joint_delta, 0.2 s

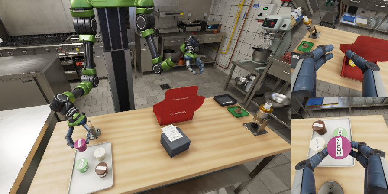R joints 28 16 90 55 -83 54, 677 -391 97, 73 -7 -68, -9 -100 0, 46, tips 0 -32 145, 12 33 147, -12 29 146. L joints 32 17 124 64 -103 75, 597 360 308, 82 1 -58, 0 -100 0, 30, tips 0 24 146, 12 -23 146, -12 -23 146. Torso joints 640. Base. Camera 1188 -241 672, -75 31 -58, 39 92 -1

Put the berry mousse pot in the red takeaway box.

R446451600467527579485t500506499i500493499m500495499 L500500500500500500501t500500500i500500501m500500501 B500500500
